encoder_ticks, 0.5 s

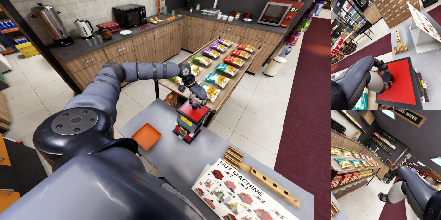R joints 95 107 -86 126 107 -28 -13, 459 -370 560, 51 24 -82, 75 34 57, 37, tips 15 20 124, 23 73 125, 6 73 126, -10 40 66, -21 39 60. L joints 70 53 -79 95 98 -55 -34, 542 184 333, -1 1 -100, -36 93 1, 23, tips 15 -26 124, 24 -65 126, 7 -65 125, -10 -43 56, -22 -42 51. Torso joints 879. Base. Head 40 52. Camera 107 49 824, 47 40 -79, 65 -76 0
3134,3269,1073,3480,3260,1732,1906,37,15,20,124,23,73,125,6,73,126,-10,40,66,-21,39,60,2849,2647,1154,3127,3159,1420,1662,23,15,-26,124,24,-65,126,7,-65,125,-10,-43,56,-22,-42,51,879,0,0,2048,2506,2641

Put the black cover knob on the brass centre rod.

3134,3268,1072,3479,3261,1732,1905,38,14,20,124,23,73,125,6,72,126,-10,40,65,-21,39,59,2893,2444,1154,2809,3340,1000,946,8,17,-47,118,22,-52,122,6,-56,122,-11,-43,56,-21,-41,52,879,0,0,2048,2505,2641
